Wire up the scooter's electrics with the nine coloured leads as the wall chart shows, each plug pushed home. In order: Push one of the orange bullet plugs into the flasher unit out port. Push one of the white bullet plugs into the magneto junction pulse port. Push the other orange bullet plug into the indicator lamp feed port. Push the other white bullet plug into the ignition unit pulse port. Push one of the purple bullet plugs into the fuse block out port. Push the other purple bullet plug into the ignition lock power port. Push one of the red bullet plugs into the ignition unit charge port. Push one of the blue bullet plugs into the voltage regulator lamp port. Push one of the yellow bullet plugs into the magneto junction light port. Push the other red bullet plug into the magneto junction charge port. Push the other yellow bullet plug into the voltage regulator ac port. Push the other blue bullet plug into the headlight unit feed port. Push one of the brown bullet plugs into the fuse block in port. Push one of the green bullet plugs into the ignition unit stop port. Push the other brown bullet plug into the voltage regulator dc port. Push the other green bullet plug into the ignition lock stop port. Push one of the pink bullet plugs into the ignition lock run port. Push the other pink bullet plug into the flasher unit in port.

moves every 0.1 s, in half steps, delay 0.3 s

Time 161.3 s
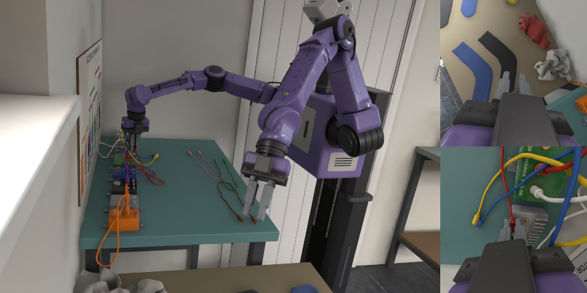C518 R427626586494599509415500448010e499553626 L525594414480584449408501538020e574499499

R537510587486528491500
R527522594486530491500
R512536593485532493500
R504546583485530493500
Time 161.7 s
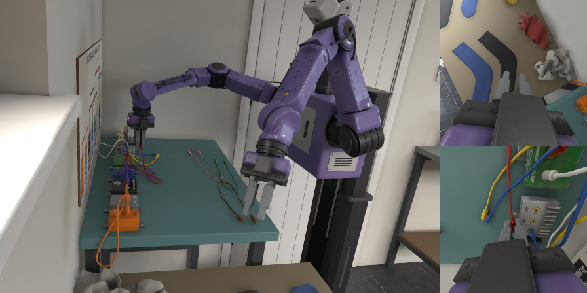C518 R432623594496600505411499454010e502550634 L525594414480584450408501538020e574499498

R499552561488522496500
R498550537e503528515
R499536517e501524508
R499520504500502500510e500514503
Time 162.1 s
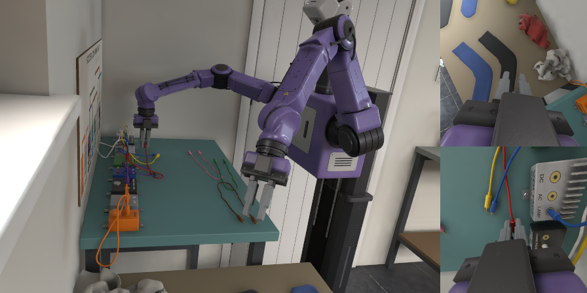C518 R434629608501600497405500470010e506552645 L525594414480584450408501538020e574499498

hold
hold
hold
R500498500
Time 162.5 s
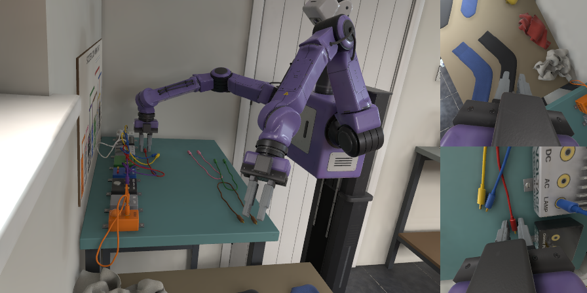C518 R434634611502600495404500473020e507556647 L525594414480584450408501538020e574499499

R500486500
R500472500504500501500
R501466498516500505500
R503468500531500510500
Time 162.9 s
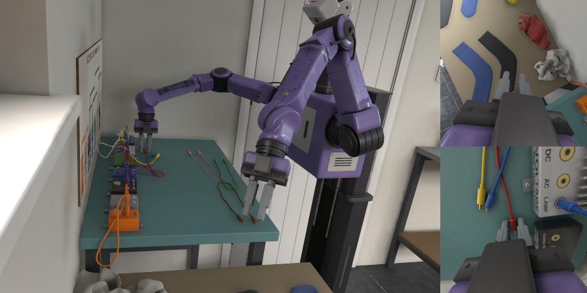C518 R434634611501600495404500474020e507556647 L525594414480584449408501538020e574499499

R503474497542500511500
R503478497547500512500
R501480496550500512500
R503480497550500515500
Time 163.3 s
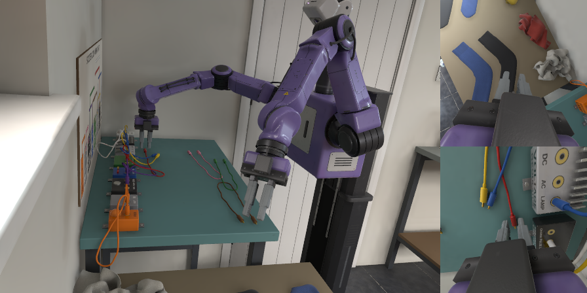C518 R434630611499600505404500473020e507553647 L525594414480584449408501538020e574499499

R505482494550500515500e482476446
R505482491550500515500
R507486488548500513500
R506488487544500513500
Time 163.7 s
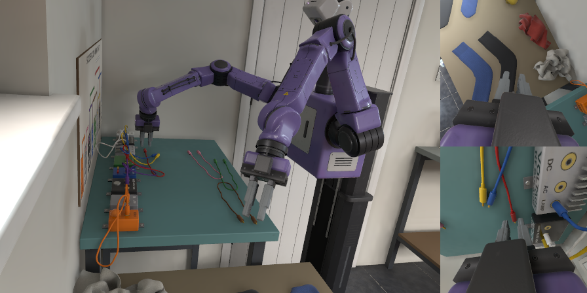C518 R434627611492595530404500474020e504548640 L525594414480584449408501538020e574499499

R506492489534500509500
hold
hold
hold
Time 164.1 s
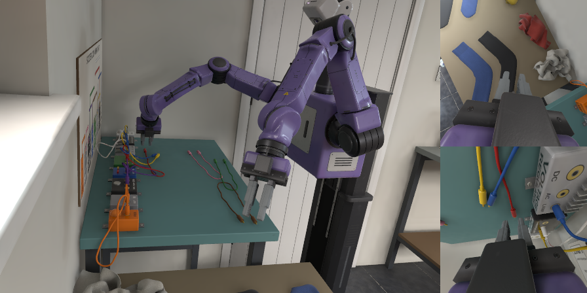C518 R435625609486584553404500474020e502545631 L525594414480584449408501538020e574499499

hold
hold
R496514505503500500500
R491526511504500501500
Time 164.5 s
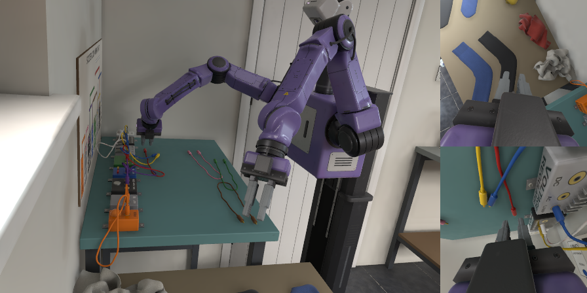C518 R436624608484580558404500474020e501544627 L525594414480584449408501538020e574499498

R491540514506500502500
R493542512506500502500
R497538507e494524495
R499528504
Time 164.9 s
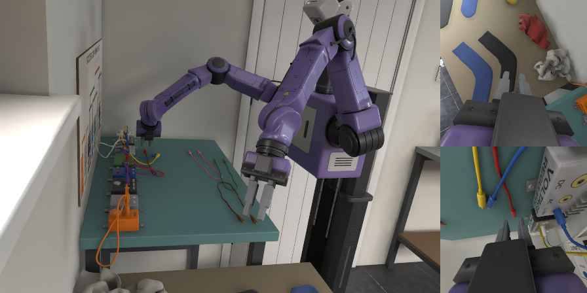C518 R435626609484579559404500474020e501545626 L525594414480584450408501538020e574499498

R500518503
hold
hold
hold
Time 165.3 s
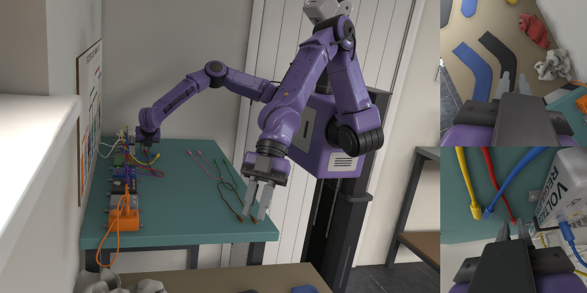C518 R434632610484578561404500474020e499548625 L525594414480584450408501538020e574499499

hold
R500500500500500500480
hold
hold
hold
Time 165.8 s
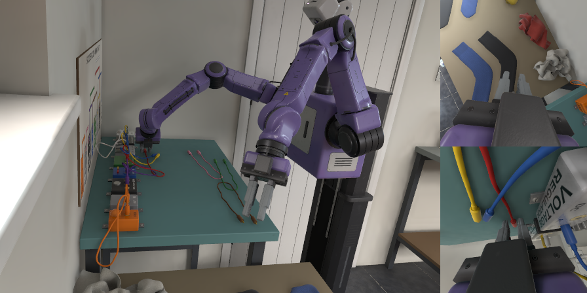C518 R434633611483578561404500474020e499549625 L525594414480584449408501538020e574499499

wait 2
R500478503496504499500
R502460507488512498500
R501450511474530497500
R501452511461546494500
R500460510450560495500
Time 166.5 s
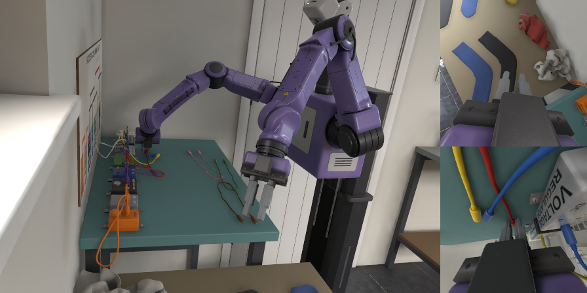C518 R434633611484578560403500474010e499549625 L525594414480584449408501538020e574499499

R499464507443566497500e515502548
R497468507441568503500
R495468506440568510500
R491470505443568516500
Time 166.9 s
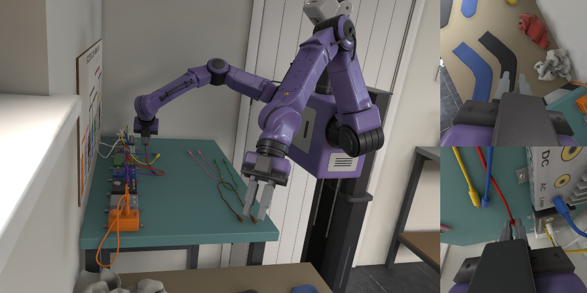C518 R435625612496587548400499493010e501546629 L525594414480584449408501538020e574499499

R488472506444568521500
R483474505446568526500
R479474504448568530500
R477476502451568535500e557512588
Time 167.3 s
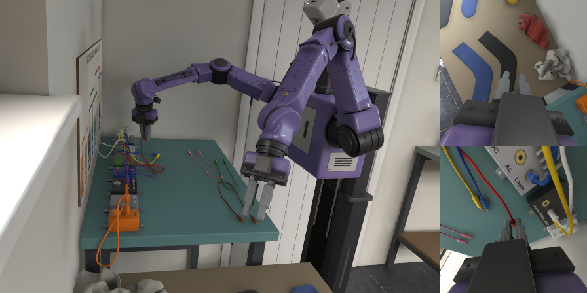C518 R434620613505598518405499530010e505546639 L525594414480584450408501538020e574499499

R473478501453568539500e562518586
R472480500458568543500e561524580
R467482499462568547500
R466484498468566552500
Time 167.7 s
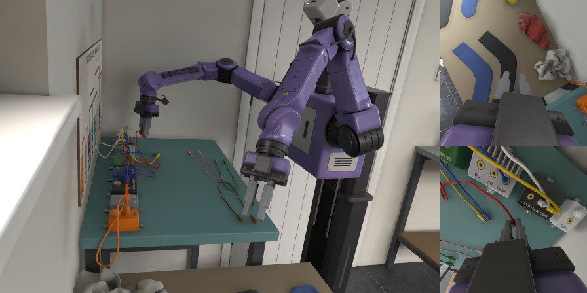C518 R431617614491599491422499563010e512546651 L525594414480584450408501538020e574499499

R464486497473566553500
R462492493477566556500
R460498488482566557500e508510509
R460510486487558551500
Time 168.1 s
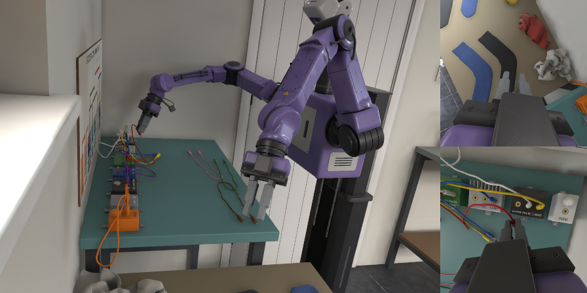C518 R426614614462590480451499587010e520549662 L525594414480584450408501538020e574499498

R459520484490546544500
R467524486494530529500
R478526492
R490520497501506508500
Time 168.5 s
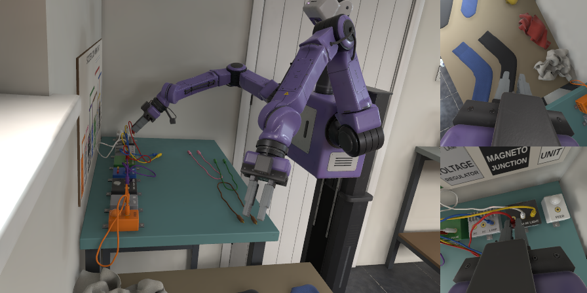C518 R419614613430571492488499599010e522551664 L525594414480584449408501538020e574499499

hold
hold
hold
hold
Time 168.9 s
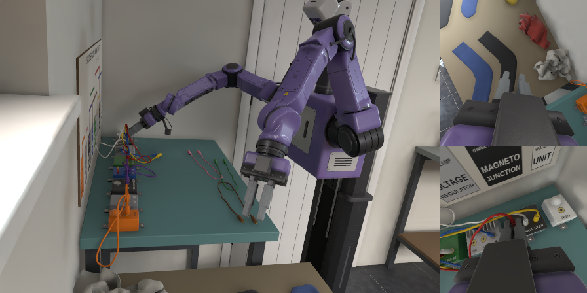C518 R416617612423564498498501600010e519552662 L525594414480584449408501538020e574499499

R497504500
R497510500500500503500
R497514500
R499518502
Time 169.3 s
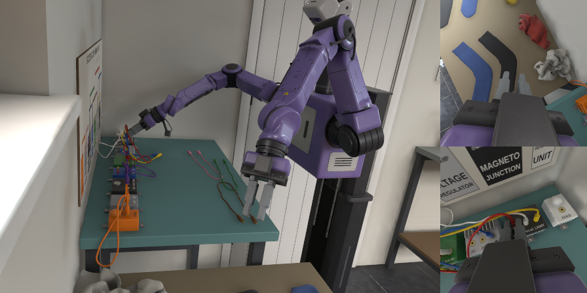C518 R416618612423564498498500600010e519552662 L525594414480584449408501538020e574499499

R500518500
R500518500
hold
hold
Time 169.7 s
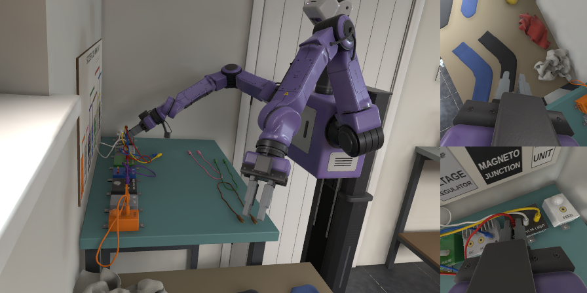C518 R415620612422563498498500600010e518552661 L525594414480584449408501538020e574499499

hold
hold
hold
R500514500
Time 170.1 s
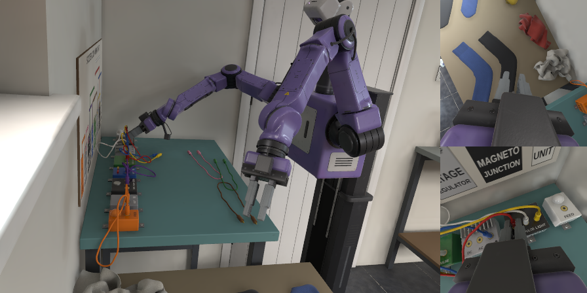C518 R415621612422562498498500600010e518553661 L525594414480584450408500538020e574499499

R500522500
R500530500
R500534500
R500534500
hold
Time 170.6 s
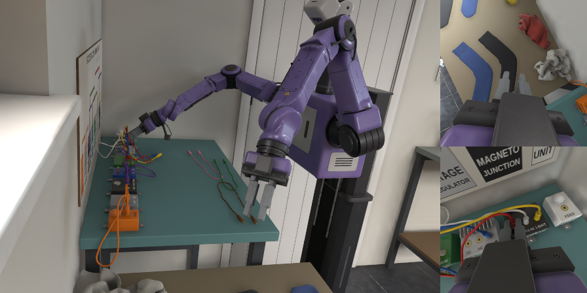C518 R415622612421561498498500600010e518553661 L525594414480584450408500538020e574499499

hold
hold
hold
R499514502
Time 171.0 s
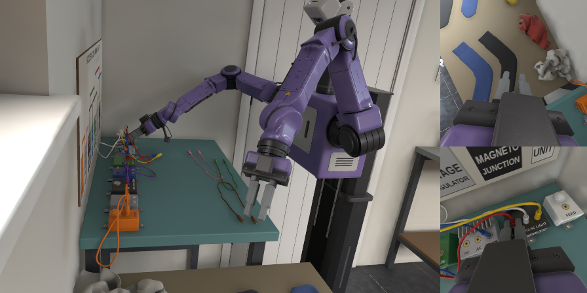C518 R415623612420560498498500600010e517554661 L526594414479584450408500538020e574499499

R499504502
R499502502
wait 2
R500502500501500498510
R500502500501500498506
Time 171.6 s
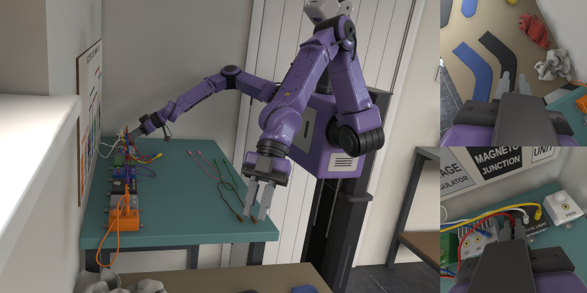C518 R415623612422562498498500600010e518554661 L525594414480584450408501538020e574499499

R503498500500500497500
R517484501500500482500
R534470502500500462500
R550458502502496440500e508452493
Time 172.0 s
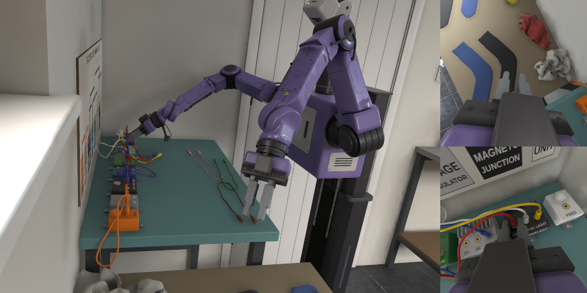C518 R415623612422563498498500600016e517553661 L525594414480584449408501538020e574499499

R558452498504488426500e500454484
R560452492506476420500e489460473
R558452485507464418504e476466460
R553454479510456421500
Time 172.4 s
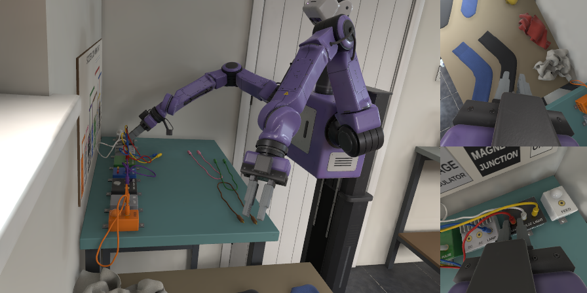C518 R419620612432573499498500600016e519549661 L525594414480584449408501538020e574499499

R550454474512450422500
R546458468516448426500
R543462463521448427500
R541468459527448429500
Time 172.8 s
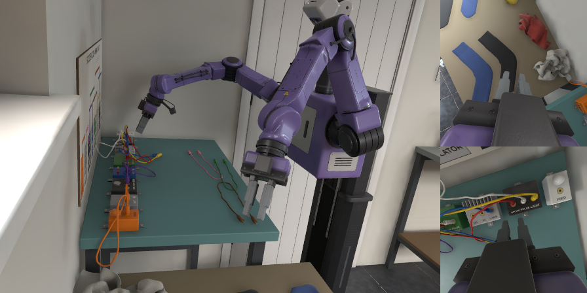C518 R428613612468595496483499599020e516544656 L525594414480584449408501538020e574499499

R541474456531448433500
R541482456537448435500
R541490456540448438500
R541502456544446443500
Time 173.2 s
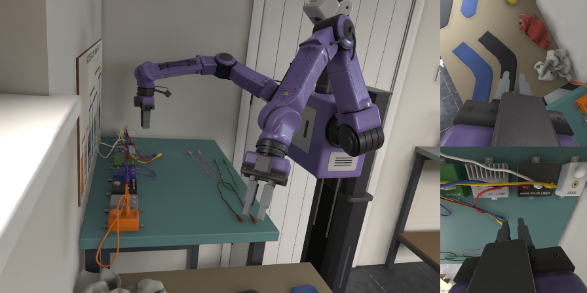C518 R434607607507600503458501591020e507540639 L525594414480584449408501538020e574499499

R541514453546442450500
R542536454538434466500
R543556460526426480500
R539574477512430492500
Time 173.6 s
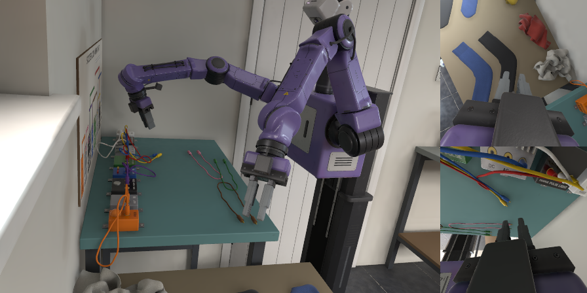C518 R441605601535589528435502576020e499545616 L525594414480584449408501538020e574499499

R531582494503440497500
R519576505498460499500
R511562509
R507540508500492500500
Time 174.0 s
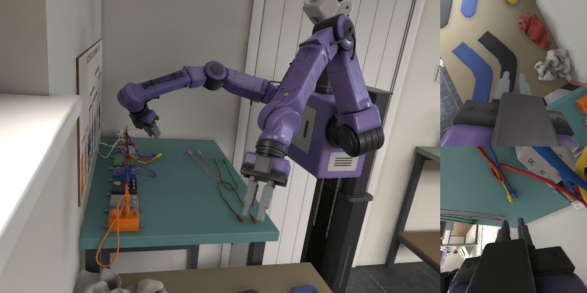C518 R447612595533577555412503548020e498547607 L525594414480584450408501538020e574499498

hold
hold
hold
hold
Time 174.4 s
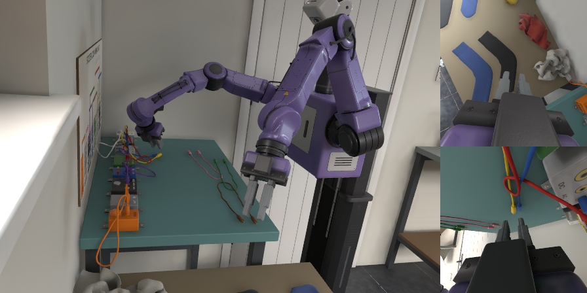C518 R450622596523577560405503532020e498549612 L525594414480584449408501538020e574499498

hold
R503504503492506491500
R508506506484512482500
R511510512476516473500
R511510514473518470500
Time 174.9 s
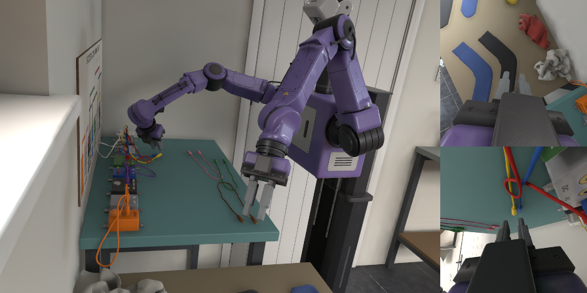C518 R450623596523577560405503532020e498549612 L525594414480584449408501538020e574499498

R513510513474518469500
R511510512474518471500
R509516508482512478500
R505522504
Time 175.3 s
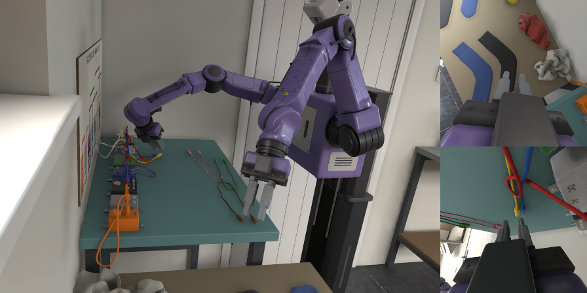C518 R451625597536579550409517538020e497552613 L525594414480584449408501538020e574499498

R503524503
R500520500
R500514500
hold
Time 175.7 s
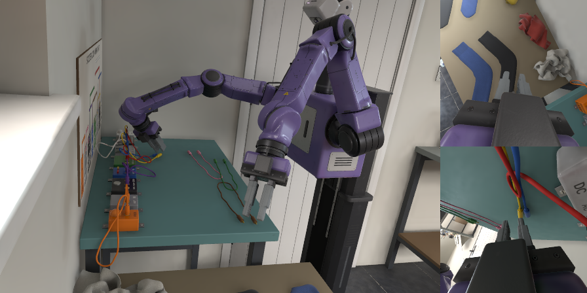C518 R453627599549578538415533541020e496556613 L525594414480584449408501538020e574499498

R495506503
R489506507502500501500
R484510507509500508500
R484512507519498518500e498504496
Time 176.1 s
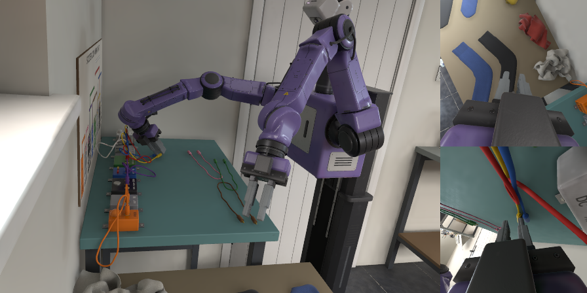C518 R453629599550578538416534542020e496558613 L525594414480584450408501538020e574499498

R487516507527498524500
R492516504531496528500
R499516502533498529500
R504516498533498529500
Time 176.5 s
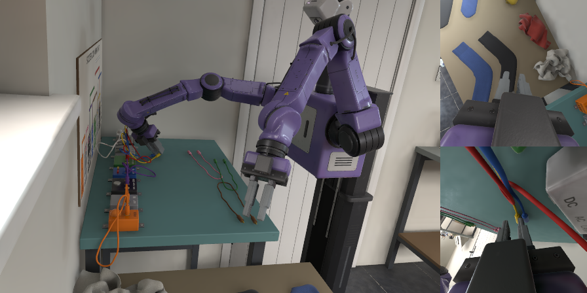C518 R451630599548578541415530543020e496559611 L525594414480584450408501538020e574499498

R505506497525498523500
R505502497516498515500
hold
hold
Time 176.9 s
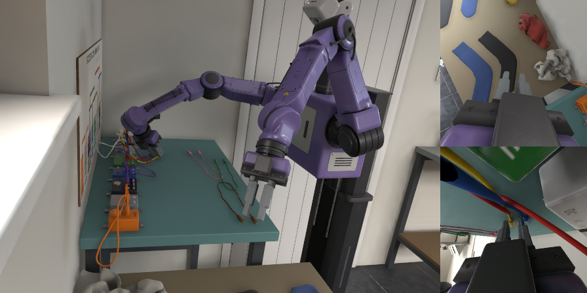C518 R450632600535576554411509545020e496557610 L525594414480584449408501538020e574499499

R500502500
hold
hold
hold
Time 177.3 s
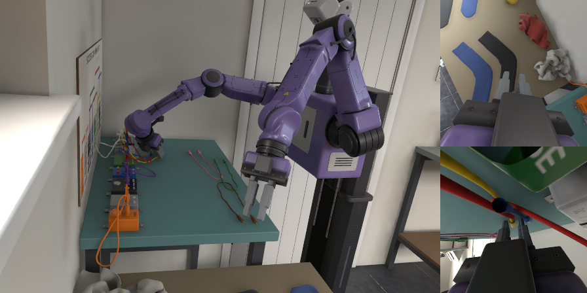C518 R450633599530574560410500544020e496555610 L525594414480584449408501538020e574499499

R500500500500500500480
hold
hold
hold
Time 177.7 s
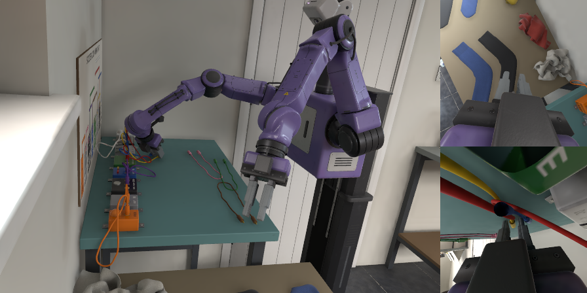C518 R450633599530574560410500544020e496556609 L525594414480584450408501538020e574499499

hold
hold
hold
hold
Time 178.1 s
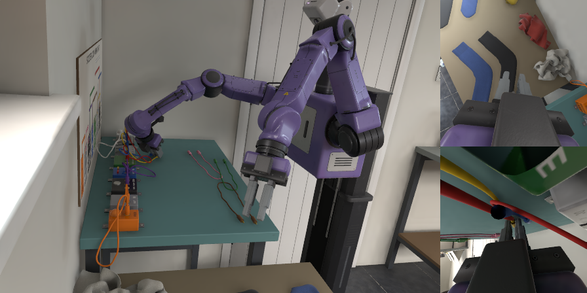C518 R450633599530574560410500544010e496556609 L525594414480584449408501538020e574499499

hold
R500478500499502502500
R501456498495504503500
R501432498480510512500
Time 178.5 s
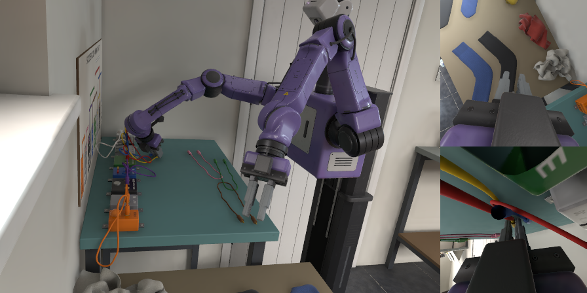C518 R450633599530574560410500544010e496556609 L525594414480584449408501538020e574499499

R504422495462518521500e522430593
R505420484448526530500
R501424473438530538500
R492432460438532542500
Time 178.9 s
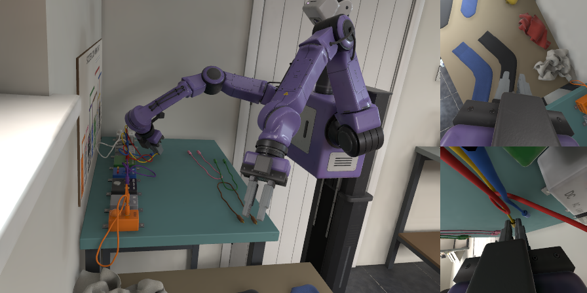C518 R450628599529576557411499546010e497551612 L525594414480584450408501538020e574499498

R479440452437534546500
R464446453438534550500e546494605
R452448461440534552500e547506600
R440452472442532556500e546522596
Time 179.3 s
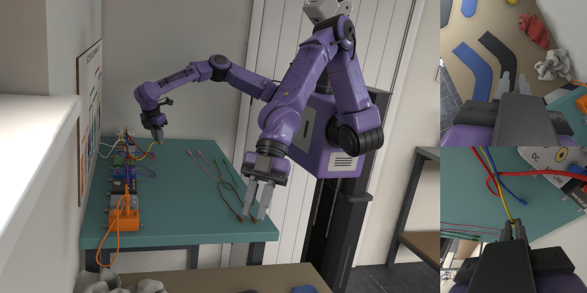C518 R450615595517595525420499560010e505540634 L525594414480584450408501538020e574499498

R431454483445532558500
R423462494448532561500
R419470501451532563500
R416488509454534566500
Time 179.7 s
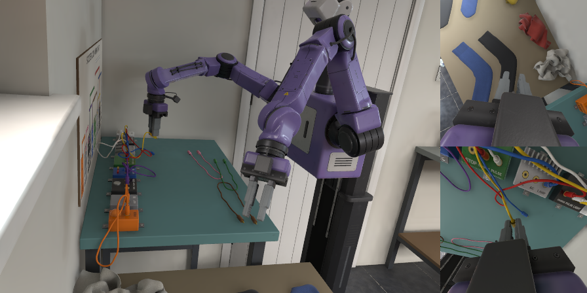C518 R443608589491599493433499574010e512542649 L525594414480584450408501538020e574499498

R419508511457534568500
R430536510463532565500
R448558504469526560500e514554530
R470566496478516544500
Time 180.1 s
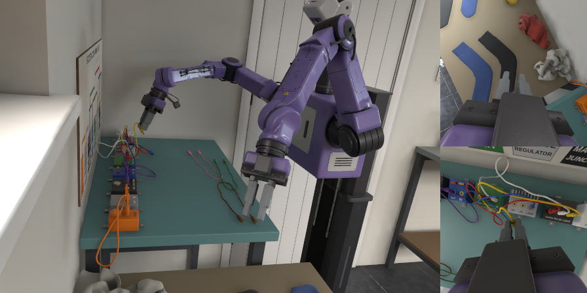C518 R432604589461589475445499584010e517545657 L525594414480584450408501538020e574499498

R484564492486508527500
R491552492
R495540496
R497526497
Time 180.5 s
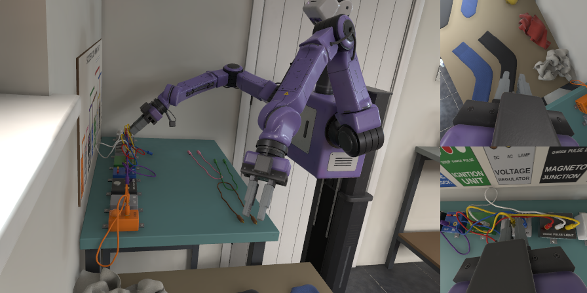C518 R422610590432567470460499591010e519553662 L525594414480584450408501538020e574499498

hold
R500506500
hold
hold
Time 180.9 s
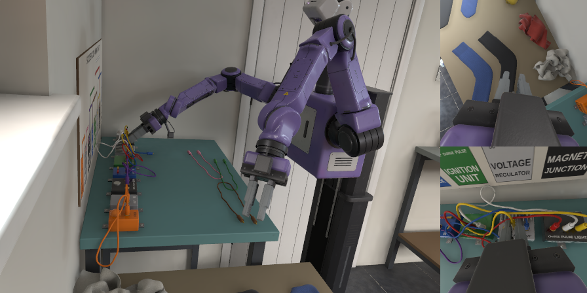C518 R421617590428562469461500592010e518556662 L525594414480584449408501538020e574499499

R500506500
R499512502
R500516500
R500518500
R500520500
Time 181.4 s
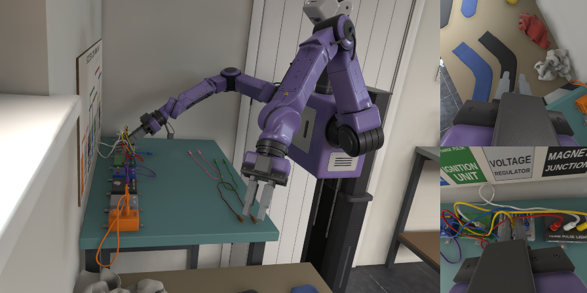C518 R421618590428562469461500592010e518556661 L525594414480584449408501538020e574499499

R500518500
R500516500
hold
hold
